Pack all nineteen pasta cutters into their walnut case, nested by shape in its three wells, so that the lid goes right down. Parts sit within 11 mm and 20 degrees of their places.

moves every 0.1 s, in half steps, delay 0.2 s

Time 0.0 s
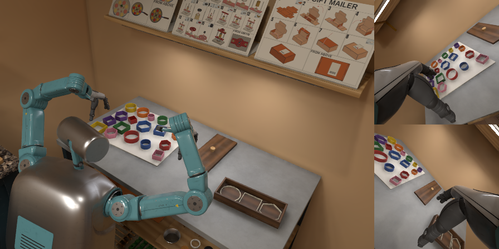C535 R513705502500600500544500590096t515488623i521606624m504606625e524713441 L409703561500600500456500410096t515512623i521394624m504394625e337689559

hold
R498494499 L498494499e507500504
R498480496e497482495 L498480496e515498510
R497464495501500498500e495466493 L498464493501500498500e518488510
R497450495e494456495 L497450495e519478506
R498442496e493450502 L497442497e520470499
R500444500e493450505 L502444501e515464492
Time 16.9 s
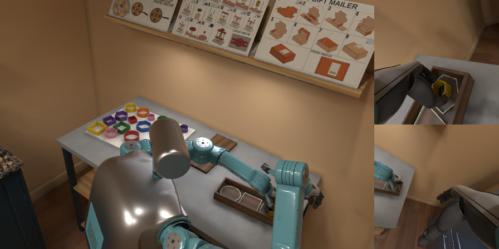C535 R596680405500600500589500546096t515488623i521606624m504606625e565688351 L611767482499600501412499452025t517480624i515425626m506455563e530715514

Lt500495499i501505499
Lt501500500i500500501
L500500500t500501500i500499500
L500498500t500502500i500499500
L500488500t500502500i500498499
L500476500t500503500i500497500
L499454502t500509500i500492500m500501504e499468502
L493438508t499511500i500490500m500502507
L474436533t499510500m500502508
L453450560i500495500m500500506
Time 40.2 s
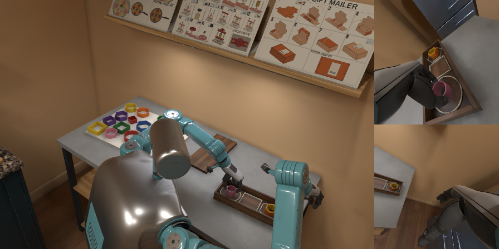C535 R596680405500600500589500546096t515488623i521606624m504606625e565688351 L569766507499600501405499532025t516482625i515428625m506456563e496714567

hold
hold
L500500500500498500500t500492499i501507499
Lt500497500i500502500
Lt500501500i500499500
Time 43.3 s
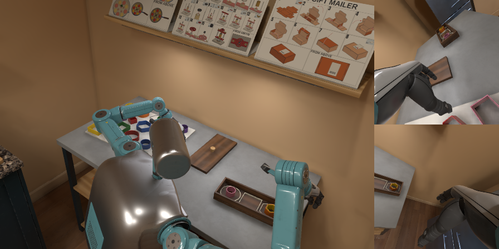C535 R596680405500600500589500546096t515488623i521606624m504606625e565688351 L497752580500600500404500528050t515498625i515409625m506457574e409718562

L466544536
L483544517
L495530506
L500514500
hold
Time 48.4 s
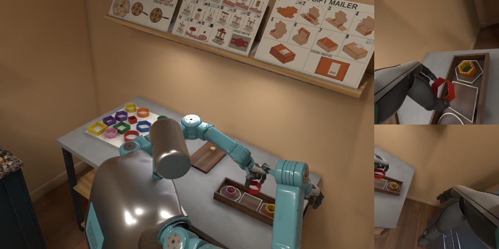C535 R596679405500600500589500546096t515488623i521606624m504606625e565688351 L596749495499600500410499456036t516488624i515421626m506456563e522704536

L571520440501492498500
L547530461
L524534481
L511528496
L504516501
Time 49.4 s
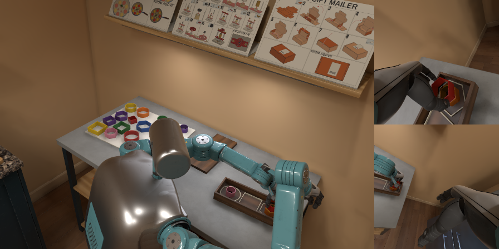C535 R596680405500600500589500546096t515488623i521606624m504606625e565688351 L612757482500600500413500450036t516488624i515421626m506456563e530710513

L497504500
L497508500
L498514499501502498500
L500516500
L499520502501500498500
L500524503
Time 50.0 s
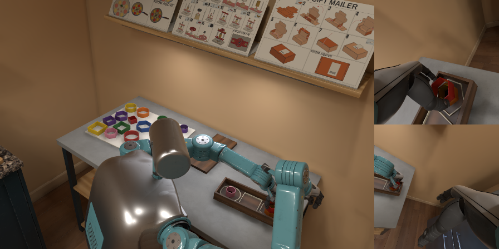C535 R596680405500600500589500546096t515488623i521606624m504606625e565688351 L611760481500600500413501451036t516488624i515421626m506456563e530711513

L499528502
L499528502
L500520500
L500514500
L500508500
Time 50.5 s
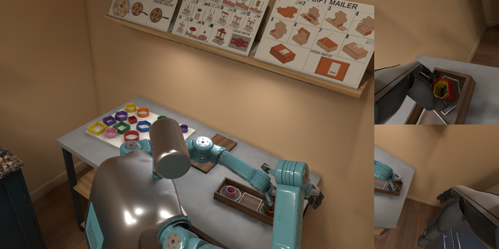C535 R596680405500600500589500546096t515488623i521606624m504606625e565688351 L611766482501600501413501451036t516488624i515421626m506456563e530715514

hold
hold
Lt501495500i500506500
L500500500500498500500t499500500i500500501
Lt500501500i500499500
L500498500500500500500t500502500i500499500
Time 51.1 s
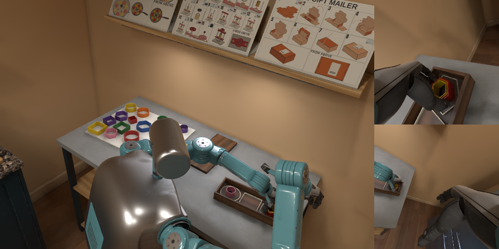C535 R596680405500600500589500546096t515488623i521606624m504606625e565688351 L611767482501600501413501451037t516489624i515420626m506456563e530715514

L500490500t500502500i500498499
L500476500t500503500i500497500
L499454502t500505500i500493500m500501504
L495438509t500503500i500495500m500501507
L478440534m500501507
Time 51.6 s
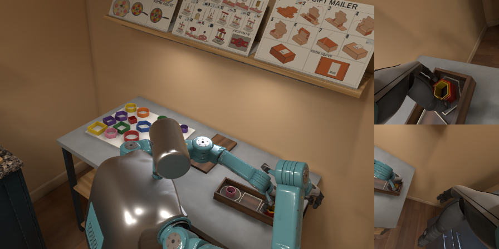C535 R596680405500600500589500546096t515488623i521606624m504606625e565688351 L611762482501600501413501451042t515493624i515416626m506456564e530713514

L460452561500502500500m500500506
L447474584m500500504
L440490593500504503500m500500503e455490612
L437500596500504503500e448494608
L438500598e439496600
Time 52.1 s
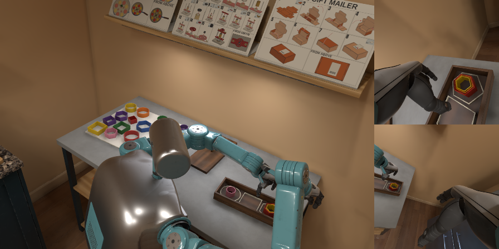C535 R596680405500600500589500546096t515488623i521606624m504606625e565688351 L601752498501600501412502452045t516495624i515413626m506457573e524708535

L436502598499502502500e434504594
L436502598499504502500e425502589
L437504596500504503500
L438500595500504503500
L438500595500504503500
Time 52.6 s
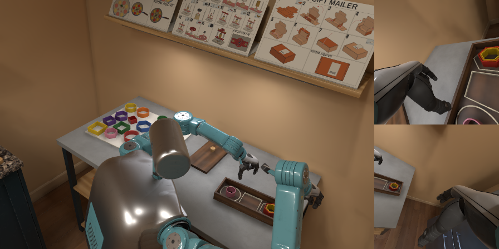C535 R596680405500600500589500546096t515488623i521606624m504606625e565688351 L584752523501600501411501455045t516495624i515413626m506457574e505708559

L438500598
L440500596500504500500e404506552
L438500595e404504543
L438500595499504502500e407502533
L438500595
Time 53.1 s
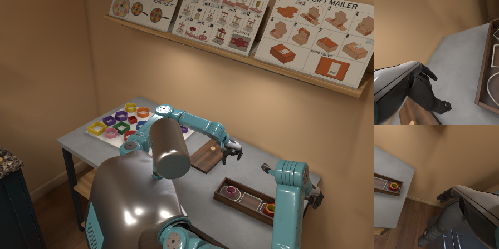C535 R596680405500600500589500546096t515488623i521606624m504606625e565688351 L568752548501600501409501458045t516495624i515413626m506457574e481710573

L437500596500504500500
L437502596
L438500595502502501500
L438500595500504503500
L440500596
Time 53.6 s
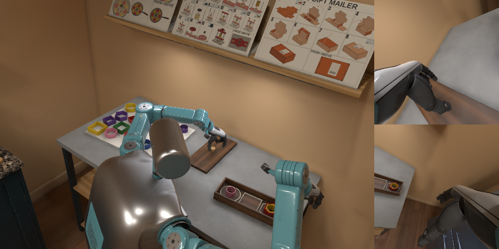C535 R596680405500600500589500546096t515488623i521606624m504606625e565688351 L552752573501600500408501461045t516495624i515413626m506457574e458713578

L440500596500504500500
L438500595
L438500595500502500500
L438500595500504500500
L438500595
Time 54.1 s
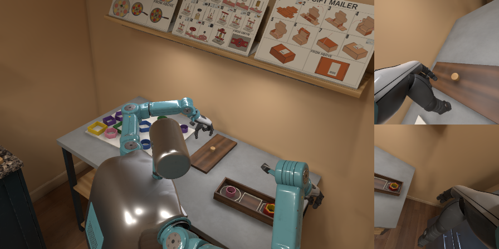C535 R596680405500600500589500546096t515488623i521606624m504606625e565688351 L535752598500600500407500463045t516495624i515413626m506457574e442714577

L437500596500504500500
L438500595
L438504595502502501500
L442510590502502501500
L456526568e510500504
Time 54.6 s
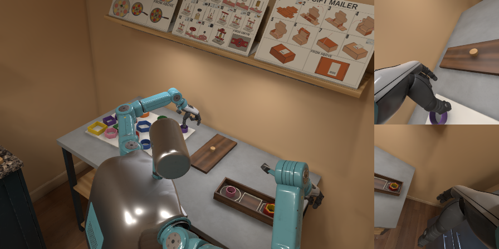C535 R596680405500600500589500546096t515488623i521606624m504606625e565688351 L519752622500600500406500466045t516495624i515413626m506457574e438715576

L473544543e506498502
L486542522e502500501
L495530509e500506500
L499516502
hold
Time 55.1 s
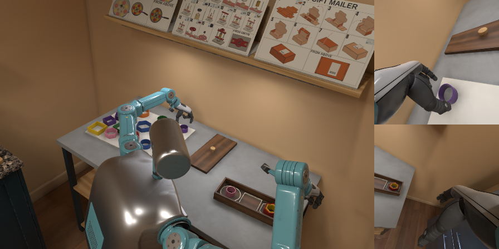C535 R596680405500600500589500546096t515488623i521606624m504606625e565688351 L512760633500600500406500467045t516495624i515413626m506457574e439715576

hold
hold
L501520498t500495500i500505500
L500536500t500489500i500510500
L500536500t500489500i500511500
L500522500t500489500i500511500
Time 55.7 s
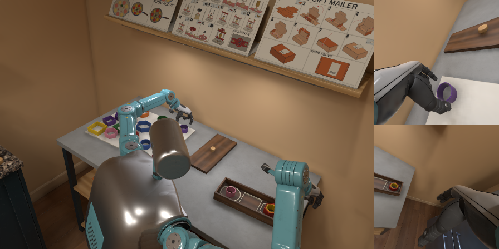C535 R596680405500600500589500546096t515488623i521606624m504606625e565688351 L512763633500600500406500467042t516493624i515415626m506457574e439716576

L500512500t500492500i500505500
Lt500501500i500502500
L500504500t501497499i501506499m500500499
Lt500493499i501511498m500500497
Lt500491499
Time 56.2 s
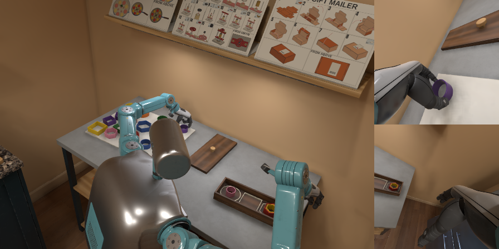C535 R596680405500600500589500546096t515488623i521606624m504606625e565688351 L512767633500600500406500467031t515485625i515423626m506457574e439717576

Lt500488499i501511499m500500497
Lm500500497
L500496500m500500497
L500486500i501511498m500500497
L500466500
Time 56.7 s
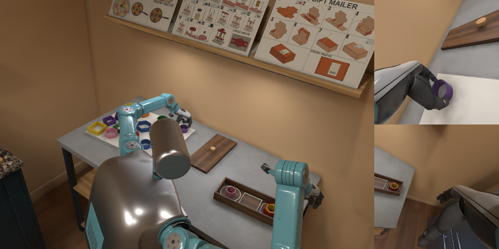C535 R596680405500600500589500546096t515488623i521606624m504606625e565688351 L512767633500600500406500467029t515485624i515425626m506457569e439717576

L500442500m500500497
L505426488500502500500
L515420468500506500500
L529436440500510500500t501489498m500499498
L538468414500512500500
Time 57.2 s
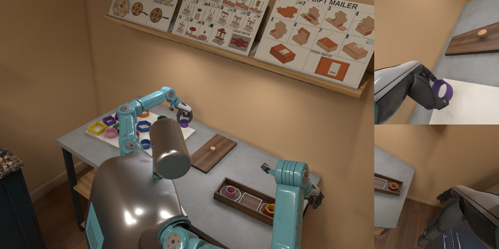C535 R596680405500600500589500546096t515488623i521606624m504606625e565688351 L513753630500600500405500469029t515485625i515425625m506457565e438715576

L545492401499514502500
L546502396499516502500t501489499m500499499
L547502395498518499500
L547502395498518499500
L547502395498518499500e514494505
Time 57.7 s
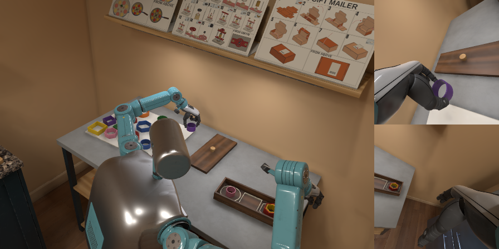C535 R596680405500600500589501546096t515488623i521606624m504606625e565688351 L525749605500600501402500481030t516485624i515425625m506455563e436714576

L547502395499516502500e524492505
L547500395499516502500e529494507
L547502395498518499500e534494506
L548502396498518499500
L546500396498516499500
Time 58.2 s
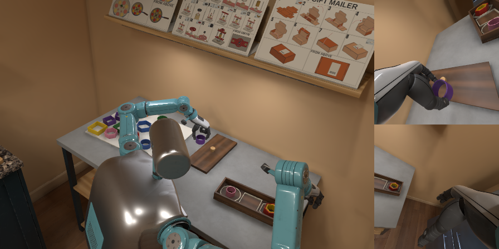C535 R596680405500600500589501546096t515488623i521606624m504606625e565688351 L537749578500600500400500496030t516485624i515425625m506455563e442713577

L547502395500516500500
L547502395500516500500
L547502395499518502500
L546500396497518500500e572490497
L546500396498518499500
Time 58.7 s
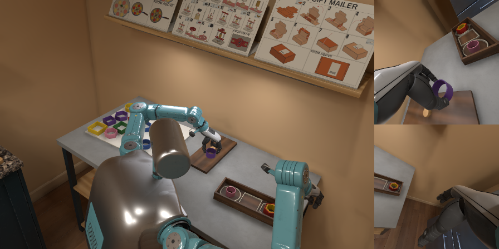C535 R596680405500600500589501546096t515488623i521606624m504606625e565688351 L549749550499600500401499511030t516485624i515425625m506455563e459712578

L546500396498516499500
L547502395500516500500
L548502396500516500500
L546504399500514500500e588490466
L541512408498510499500e576490465
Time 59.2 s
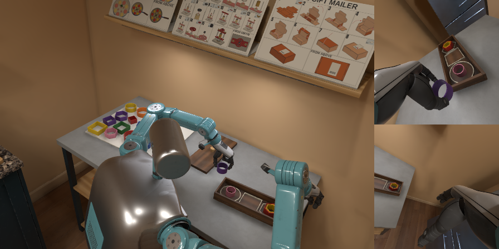C535 R596680405500600500589500546096t515488623i521606624m504606625e565688351 L562750523499600500403499526030t516485624i515425625m506455563e481710573

L531522429500506497500e559502469
L520534456
L510534480498502499500
L504524493
L501510498
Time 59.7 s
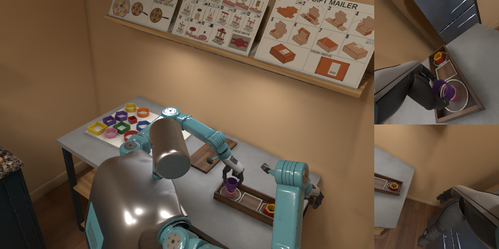C535 R596680405500600500589500546096t515488623i521606624m504606625e565688351 L569756507500600500405500531030t516485624i515425625m506455563e495711567

L498504499
hold
hold
hold
L502504501
L502508501
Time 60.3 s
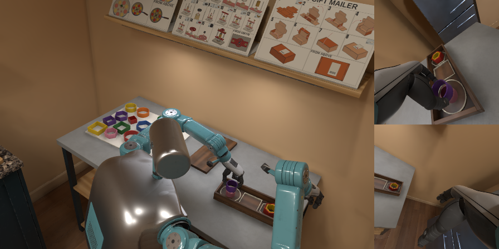C535 R596680405500600500589500546096t515488623i521606624m504606625e565688351 L569757507500600500405500532030t516485624i515425625m506455563e495712567

L500514500
L500516500
L500520500
L500524500
L500526500
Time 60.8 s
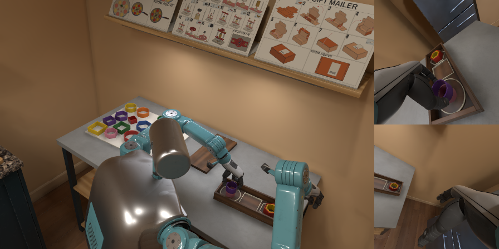C535 R596680405500600500589500546096t515488623i521606624m504606625e565688351 L569761507500600500405500532030t516485624i515425625m506455563e495714567

L498526499
L500522500
L500516500
hold
hold
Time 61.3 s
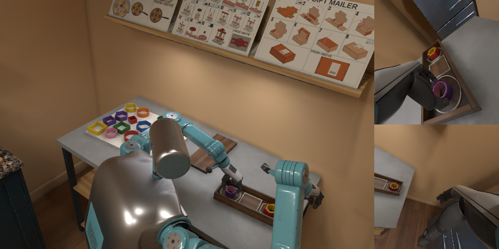C535 R596680405500600500589500546096t515488623i521606624m504606625e565688351 L569767507500600499405500532030t516485624i515425625m506455563e495717567

hold
Lt500494499i501505499
L500500500502498501500t500500499i500501500
Lt500501500i500499500
L500498500500500500500t500502500i500499500
L500488500t500502500i500498500
L500474500t500502500i500497500
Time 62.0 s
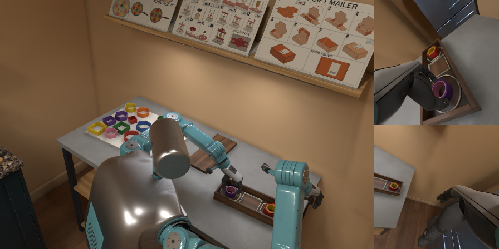C535 R596680405500600500589500546096t515488623i521606624m504606625e565688351 L569767507499600500405499531033t515487624i515424625m506455563e495717567

L499452502t500507500i500491500m500501504e499468502
L492434509t500511500i500486500m500500506
L471438536500502500500t500509500m500500506
L447454563t500505500m500500506
L430476583500502500500m500501505
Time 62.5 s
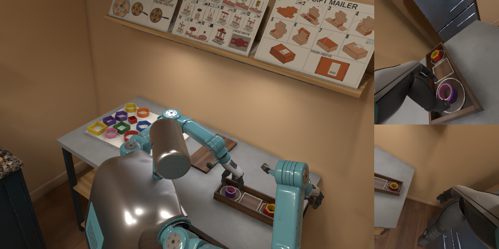C535 R596680405500600500589500546096t515488623i521606624m504606625e565688351 L568756508500600500405500531046t515495624i515412626m506456567e492711569

L424492587500504500500m500501504
L421500587e383506530
L421502587500504503500m500500501e384504520
L419502586e384506510
L418502585500504503500
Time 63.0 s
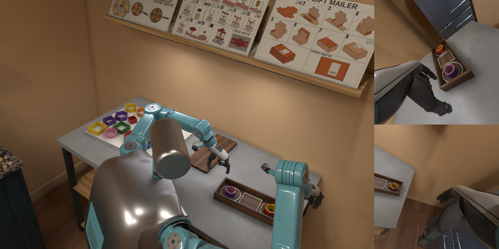C535 R596680405500600500589500546096t515488623i521606624m504606625e565688351 L549751530501600500406501534051t515498624i515408625m506456574e463712578

L415502582
L412500579500504500500
L410500575500504500500
L408500574
L407500573500504503500
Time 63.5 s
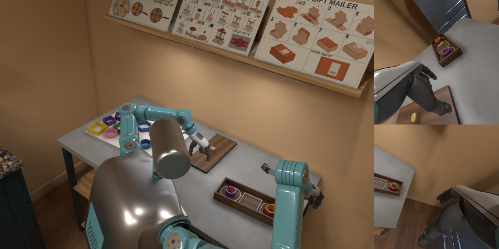C535 R596680405500600500589500546096t515488623i521606624m504606625e565688351 L527752551501600500407501537051t515498624i515408625m506456574e433714575

L405500569
L402500566502504501500
L401500565e432512456
L399500560500504500500
L399502558499504502500
